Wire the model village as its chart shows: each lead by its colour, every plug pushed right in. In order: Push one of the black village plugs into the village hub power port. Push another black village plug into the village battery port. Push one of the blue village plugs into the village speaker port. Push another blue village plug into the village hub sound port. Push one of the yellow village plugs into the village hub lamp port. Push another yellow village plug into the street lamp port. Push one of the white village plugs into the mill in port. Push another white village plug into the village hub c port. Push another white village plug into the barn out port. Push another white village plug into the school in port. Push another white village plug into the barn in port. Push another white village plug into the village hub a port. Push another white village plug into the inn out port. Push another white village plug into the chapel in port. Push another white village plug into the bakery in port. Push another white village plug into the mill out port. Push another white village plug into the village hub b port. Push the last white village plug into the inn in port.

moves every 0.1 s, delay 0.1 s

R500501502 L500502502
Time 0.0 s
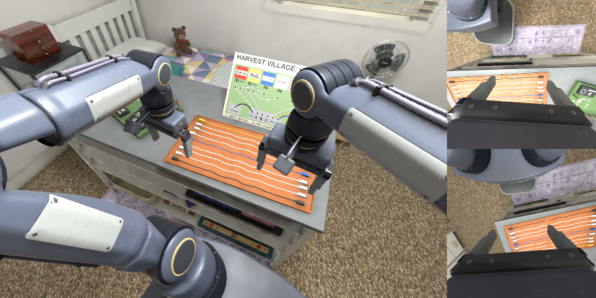C552 R532600308500600500414500552110e562532238 L461612341500600500414500551110e433538272 E531551

B499504501
B496514505
L498502502 B492528509
R498502502 L498502502 B488542514
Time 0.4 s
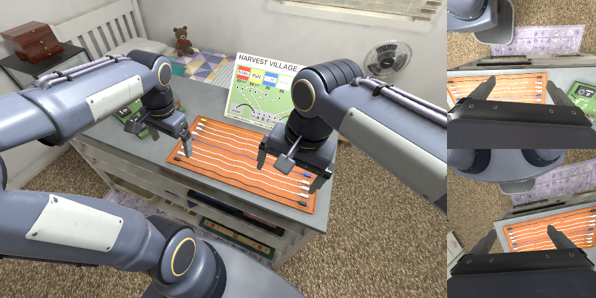C552 R533599308500600500414500552110e564533238 L462612342500600500414500551110e434538272 E531551

B485554517
B484559519
B483560519
B483559519
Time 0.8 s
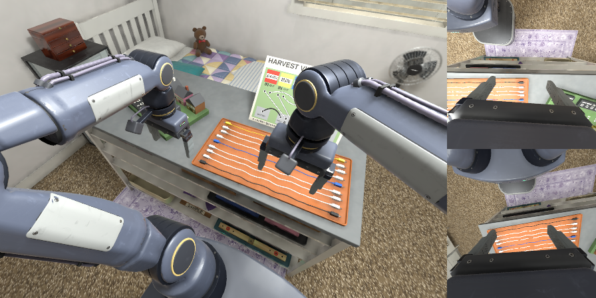C552 R534600308500600500414500552110e567533237 L463612342500600500414500551110e438538272 E531551

B484555518
B486548516
B490536512
B494523507
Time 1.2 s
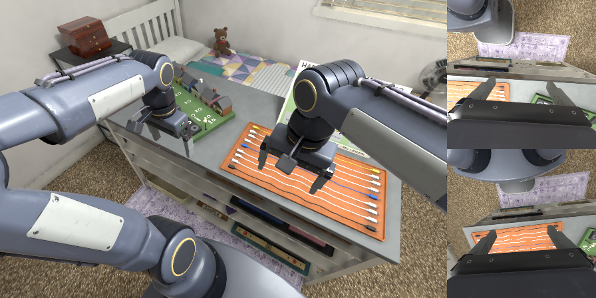C552 R534600308500600500414500552110e567533237 L463612342500600500414500551110e437538272 E531551

hold
hold
hold
hold
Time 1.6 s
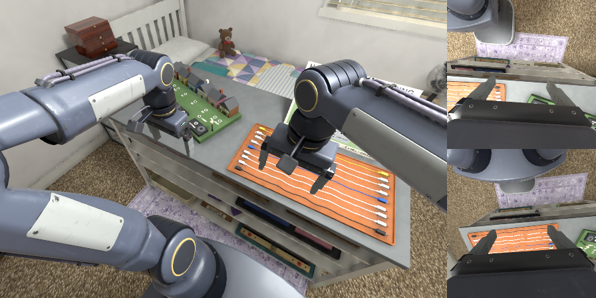C552 R534600309500600500414500552110e564533238 L463612342500600500414500551110e434538273 E531551

hold
hold
hold
E496500
E476502
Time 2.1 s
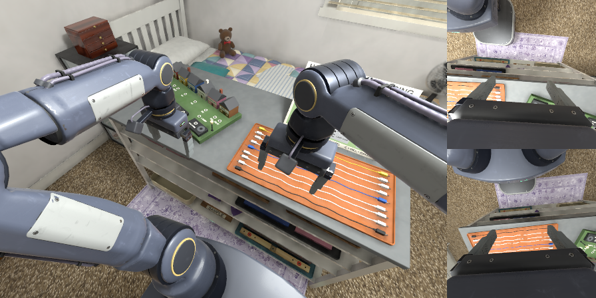C552 R534600309500600500414500552110e564533238 L463612342500600500414500551110e435538273 E531551

E445506
E414509
E397511
E401510
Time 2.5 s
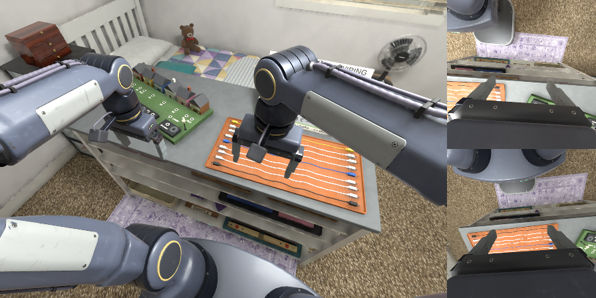C553 R516599315500600500405500531110e561532253 L439611332500600500405500531110e427537258 E518553

E426508
hold
hold
hold
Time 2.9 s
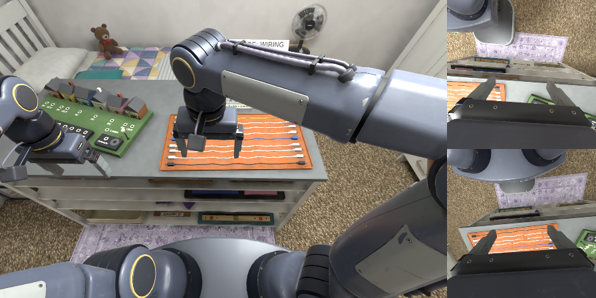C555 R490599317500600500400500502110e551532271 L411611310500600500400500501110e422537236 E501554

hold
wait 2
R502502502500499500460 L501502502500501500460
R508505506499495500460 L505504507499505501460
R516509512499489499460 L509506514499511501460
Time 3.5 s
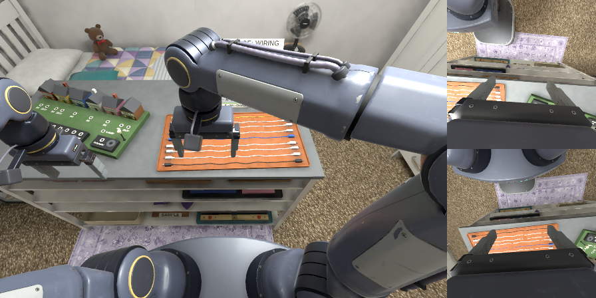C555 R489599317500600500400500500110e551532272 L411611309500600500400500501110e422537235 E500554

R524512517499484498500 L512507520498516501500
R528514519498482498500 L514508522498518501460
R529514519498481498460 L515509523499519502460
R529515520498481498460 L515509524499520502460
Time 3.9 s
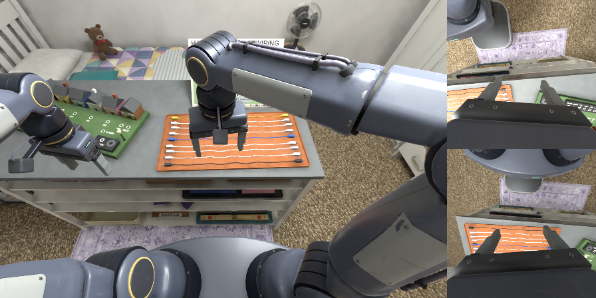C555 R497603322502600499402502480085e554532274 L415613316498600498402499520076e420536243 E500554

R529515520499480498460 L515509524498520502460
R528514520498481499460 L515509523498519502460
R529514520498480498460 L515509523499520502463
R529515520498480498465 L514509524499520501500
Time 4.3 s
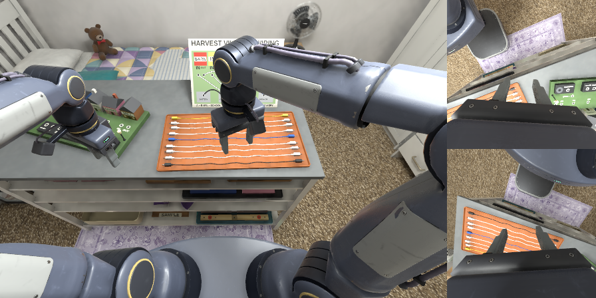C555 R509608330505600497411503454053e556533276 L421616325495600496412497547040e419535254 E500554

R529515520499480498500 L514509524498519501500
R529515520499481498500 L515510524498519502500
R529514520498481498500 L515509523499519502500
R528515520498481498500 L515509524499520502500
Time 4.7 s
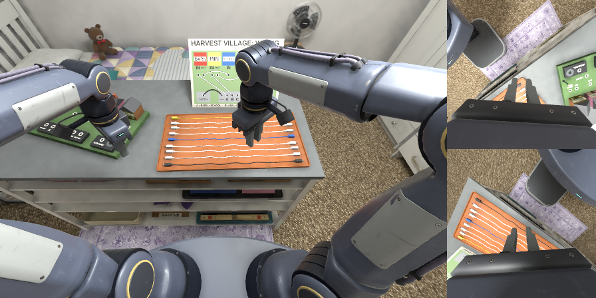C555 R521614337508600496428504431018e558534280 L427620334492600496428497569018e419535266 E500554

R528514520499481498500 L514509524498520501500
R528514520499481498500 L514509524498519501500
R529515521498480498500 L515509524499519502500
R529515521498480498500 L515509524499520502500
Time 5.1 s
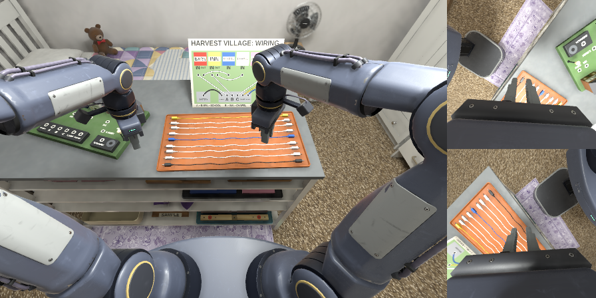C555 R532619345512599497449503414018e560536284 L432623343488599496450498587018e421537277 E500554

R529514520499480499500 L514509524499520502500
R529514520499480499500 L514510524498520501500
R529515520498480498500 L515510524498519502500
R527515521498481498500 L514509523498519502500
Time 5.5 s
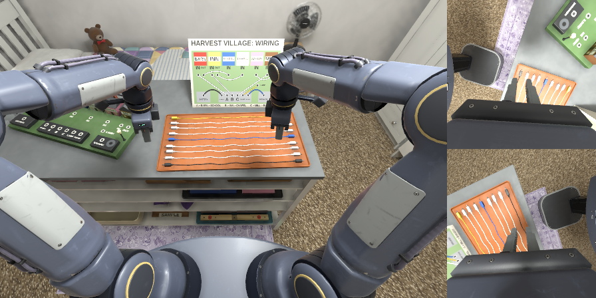C555 R544624353514599498475502403018e563538288 L439626352485599498476498597018e423540287 E500554

R523512517499485498500 L512508519499516501500
R517509512500489499500 L509506515500512501500
R509505507500494499500 L505504508
L502502504500502500500
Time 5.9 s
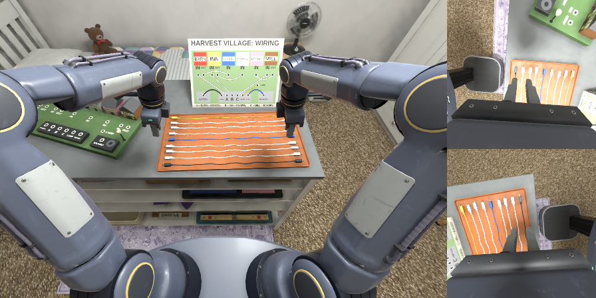C555 R553629359517599500497500400018e564540293 L443629360483598500499500600018e425543295 E500554

hold
R499501501500500500500
hold
hold
hold
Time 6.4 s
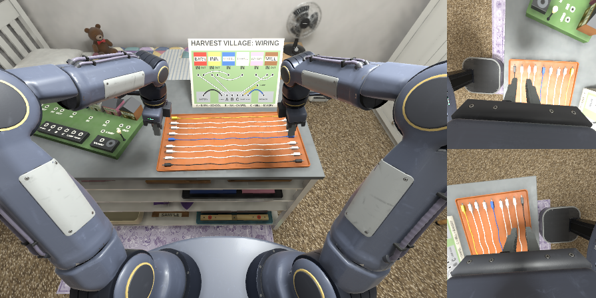C555 R554629360517598500499500400018e565541293 L444629360483598500501500600018e425543295 E500554

hold
R500503502 L499502502
L499503502
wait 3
R504508501500500495500 L500508500500500505500
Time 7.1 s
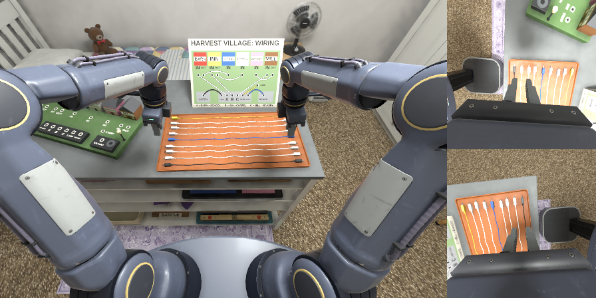C555 R554630360517598500499500400018e564541293 L444630361483598500501500600018e425543296 E500554

R509516501500499489500 L500515498500499511500
R513523500500499484500 L500522497499499516500
R516525499500499481500 L500525496499499519500
R516525499501499480500 L500526495500499520500
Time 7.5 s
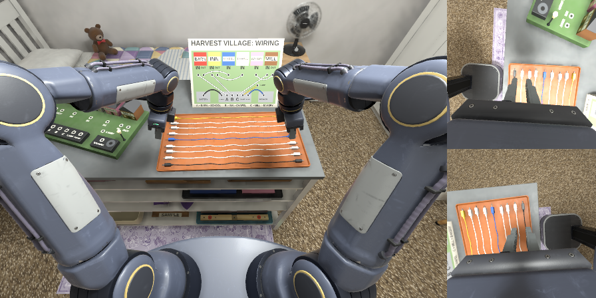C555 R557635360530595500500500400018e561542297 L443634360470595500500500600018e429544299 E500554

R515524500501499481500 L500524495500499519500
R515525500500499481500 L499525495500499519500
R516525500500499480500 L500525496499499520500
R515524499501499480500e468514518 L501524496499499520500
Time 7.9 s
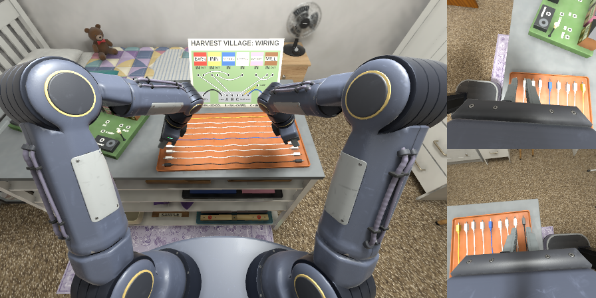C555 R564644359555584501501500400018e552546304 L443644357445584499498500600018e441549308 E500554

R514523499501499481500e466517518 L501523496500499519500
R514523500500499481500 L500523495500500519500
R514524500500499481500 L501524495500500519500
R511526500501499484500 L501527497499499516500
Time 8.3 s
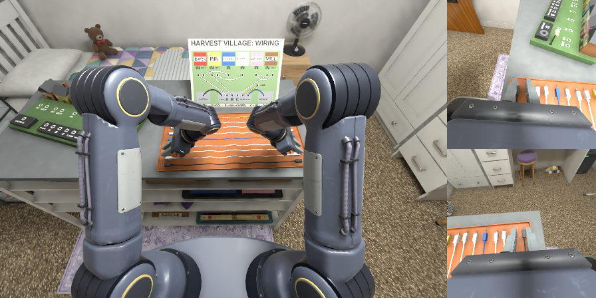C555 R570654358575566502503500400018e539554313 L443653355424565498497500600018e455557318 E500554

R508528500500500489500 L501529498499499511500
R504525500500500494500 L500525499500500505500
R501520501 L500520500
R500512500 L500512500500500500500
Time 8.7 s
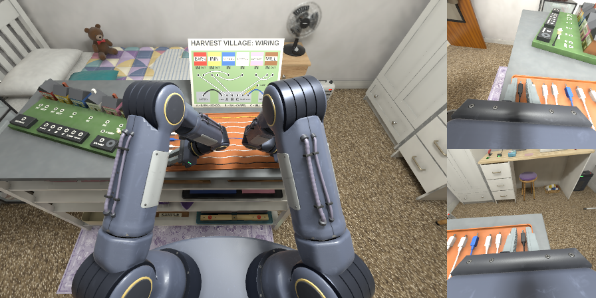C555 R574664358586552503503500400018e529566321 L444664353414551497496500600018e466569324 E500554

L500506501
R500502501
hold
hold
R500504500 L499504501
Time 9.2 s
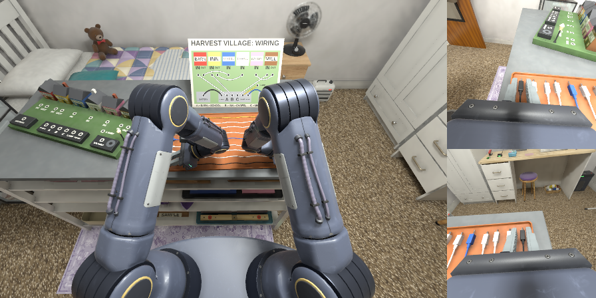C555 R574666358586551503504500400018e528568323 L443666353414551497496500600018e467571325 E500554

R501507500499500501500 L499507501
R501509500 L499509501
R500509501 L500509502
R499510501 L500510502
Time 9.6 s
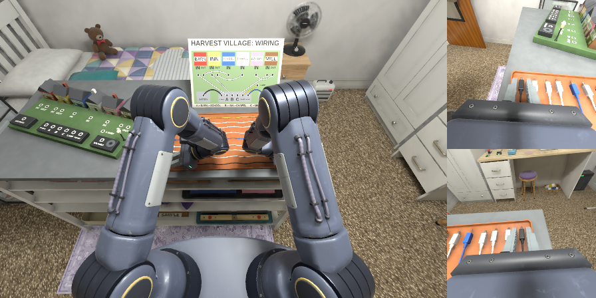C555 R574669358585552503503500400018e528569323 L443668353414551497496500600018e467572326 E500554

R499511501 L500511501
R500509501 L500509501
hold
L500503501
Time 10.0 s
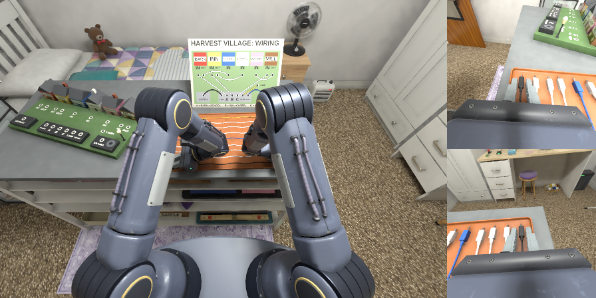C555 R574671358586552503503500400018e527571325 L443671354414551497496500600018e468575327 E500554

hold
R500504501500500501482 L500503501499500499482
hold
hold
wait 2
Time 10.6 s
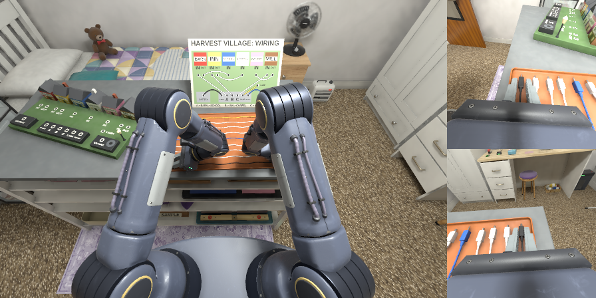C555 R574671358586552503503500400011e527571325 L443671354414551497496500600014e468575327 E500554

hold
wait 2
R499494501 L501493500
R497484500 L502483500500500499500
R494476498500500505500 L502475499500501495500
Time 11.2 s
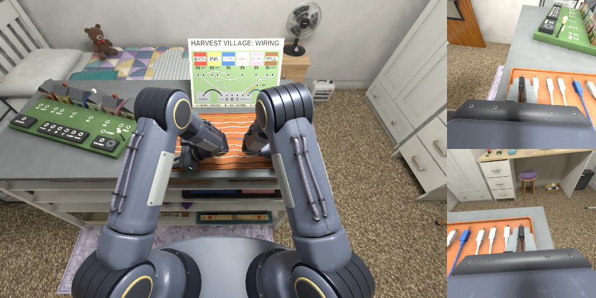C555 R574670358585552503504500400011e528570324 L443670353414552497496500600011e467574327 E500554

R491475495499501510500 L501475497500501490500
R489475493499501515500 L499476496500500485500
R487476492499501518500 L499477495500500482500
R486478492500501519500 L499478494500501481500
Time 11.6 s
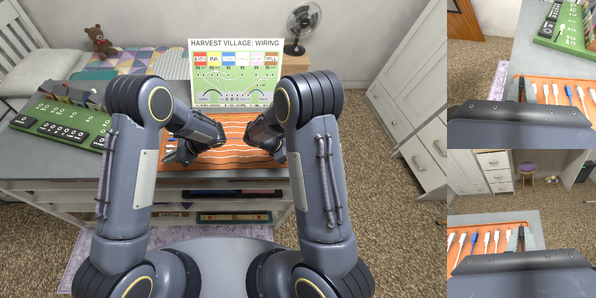C555 R570660356578563502503500400011e535558316 L444660352422562498497500600011e459561320 E500554

R486478491500501520500 L499477494501501480500
R486478490499501519500 L499478494500500481500
R485478491499501519500 L499478495500500481500
R485478492499501520500 L500478495500501480500
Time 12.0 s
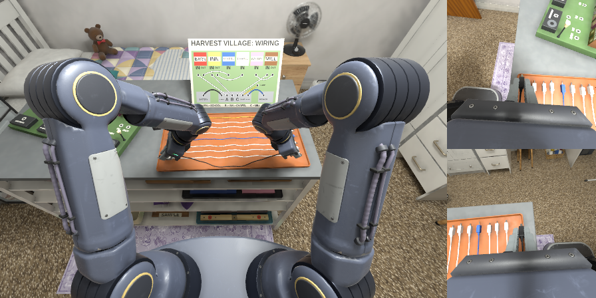C555 R565650352558581502502501400011e549545304 L443650350441581499498500600011e443548308 E500554

R485477492499501520500 L500477495500501480500
R485477491499501519500 L500477495500501481500
R485477492499501519500 L500476495500501481500
R487481493500501516500 L500481496500500484500
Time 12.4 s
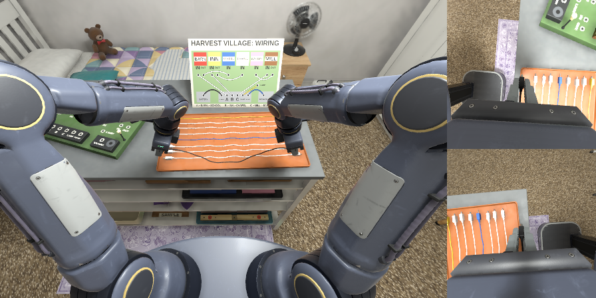C555 R558640348534594500501500400011e561539291 L443640347466594500500500600011e429541294 E500554

R491486496500501512500 L500486497500500489500
R495494498 L500494500500500494500
hold
R499501501499500500500
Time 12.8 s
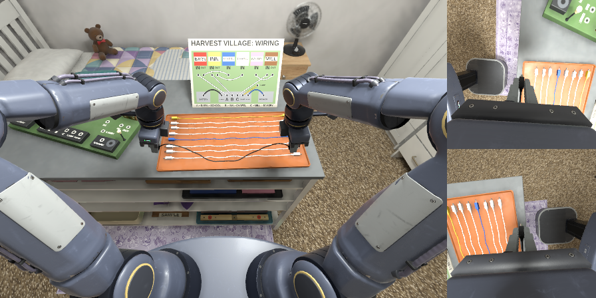C555 R554633345517599500499500400011e567537284 L443633345483598500501500600011e423539285 E500554

L500501501
hold
hold
L500502501
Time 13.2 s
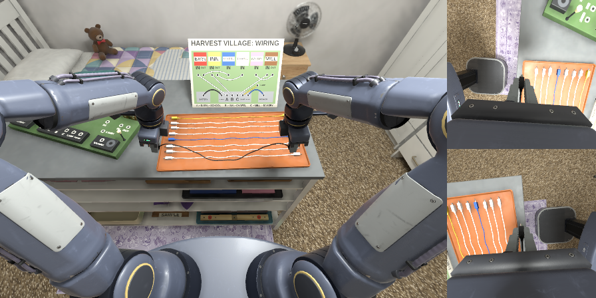C555 R554633345517599499499499400011e567537284 L443633345483599500500500600011e423539285 E500554

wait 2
B500503500
B501509500
B502515500
B503521500
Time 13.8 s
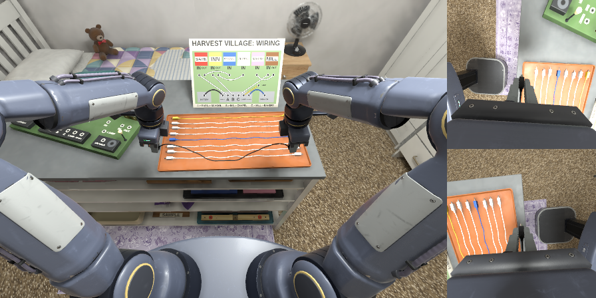C555 R554633345517599499500499400011e567537284 L443633345483598500500500600011e424539285 E500554

B504528500
B505534500
B506540500
B506545500
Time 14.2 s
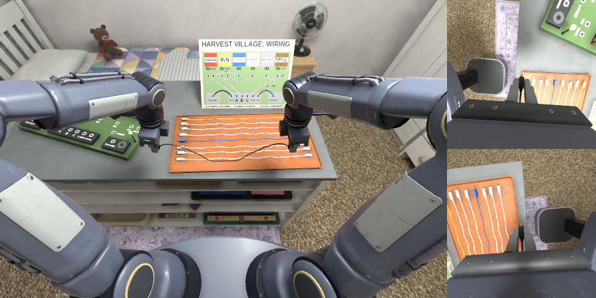C555 R554633345517599499500499400011e569537284 L443633345483598500500500600011e425539285 E500554

B507551500
B507554500
R500502501 B508559500
B509564499
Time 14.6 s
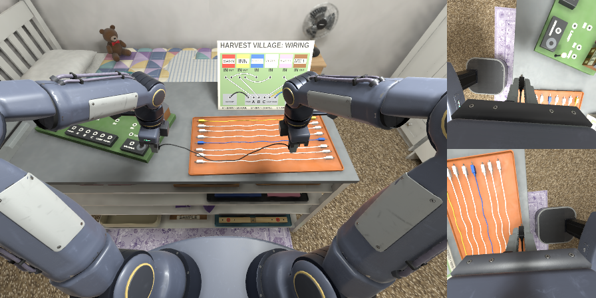C555 R554633345517599499499499400011e570537283 L443633345483598500500500600011e426539285 E500554

B509567499
B509569500
B510574500
B510575500
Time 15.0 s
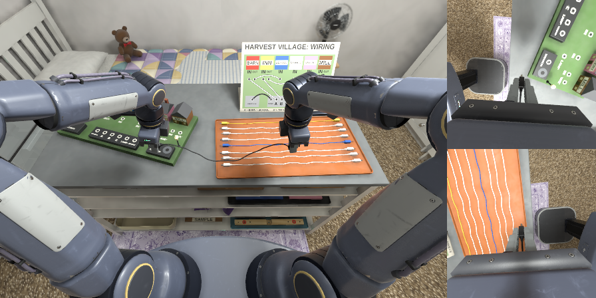C555 R554633345517599499499499400011e570537283 L443633345483598500500500600011e427539285 E500554

B510576500
B510578500
B510577500
B511577500
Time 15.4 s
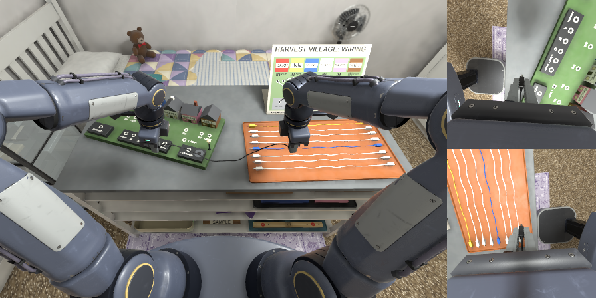C555 R554633345517599499499499400011e567537284 L443633345483599500500500600011e423539285 E500554

B511575500
B510575500
B510575500
B510571500
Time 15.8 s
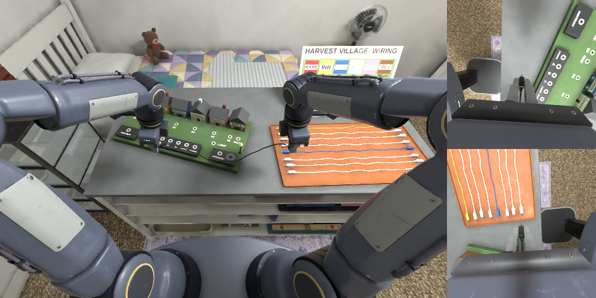C555 R554633345517599499499499400011e571537283 L443633345483599500500500600011e427539285 E500554

B509568499
B509565499
B508563500
B508558501
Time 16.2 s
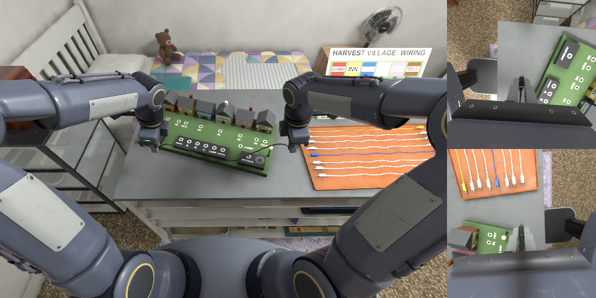C555 R554633345517599499499500400011e570537283 L443633345483599500500500600011e427539285 E500554

B507551500
B507547499
B505541500
B505537500
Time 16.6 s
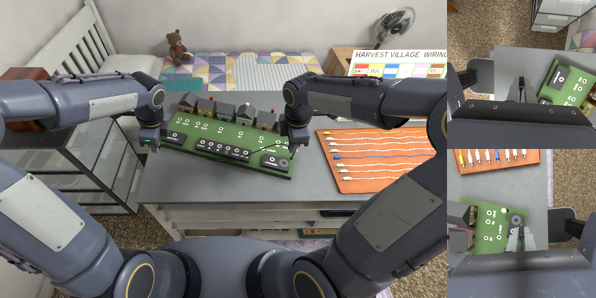C555 R554633345517598499499499400011e569537283 L443633345483599500500500600011e426539285 E500554

B504531500
B503525500
B502518500
B502511500
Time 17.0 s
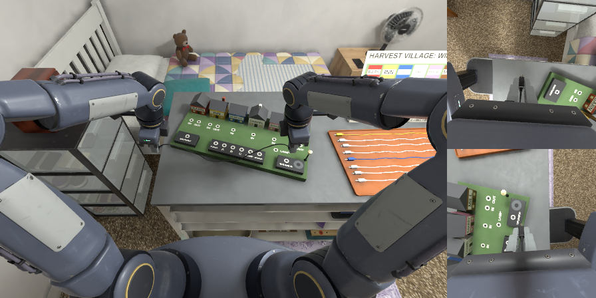C555 R554633345517598499499499400011e568537284 L444633345483599500500500600011e425539285 E500554

B501505500
hold
hold
hold
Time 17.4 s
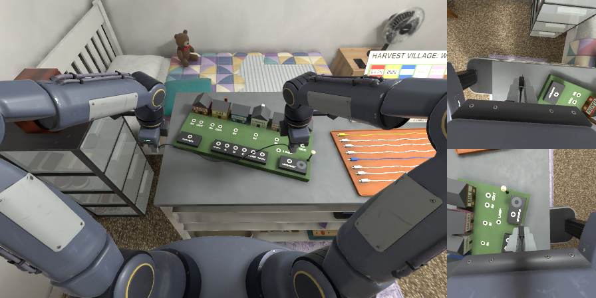C555 R554633345517599499499499400011e567537284 L443633345483599500500500600011e423539285 E500554

hold
R487509497500501504500 L495508505499504496500
R474516493500502508500 L489515510498508492500
R462523489501503512500 L483522514497511489500
R456525488501504514500 L482524515497513488500
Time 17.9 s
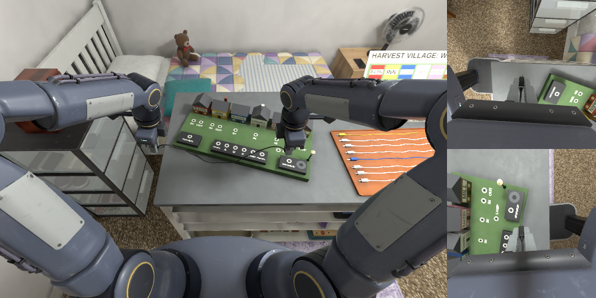C555 R549636344512599499498500400011e566537284 L441636347488599499506501600011e422540286 E500554

R454526486501504515500 L481525515497513487500
R454526486501504515500 L481525515497513487500
R453526487501504515500 L481525515497514486500
R454525490501504515500 L484523515498514487500
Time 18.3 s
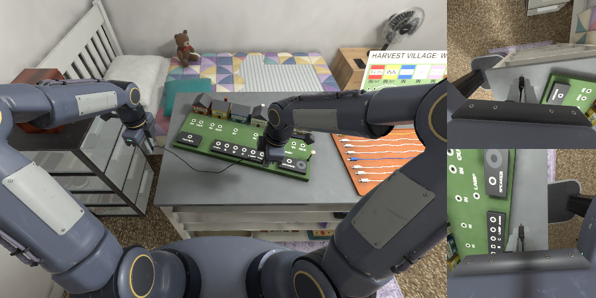C555 R531646338492600501493501400011e565538288 L434645353506600495524503597011e415546293 E500554

R456521498501503516500 L488520516498514487500
R461516510501501517500 L496516518497514486500
R468507527501498518500 L509511523494511485500
R474500539501496518500 L523506528492508485500
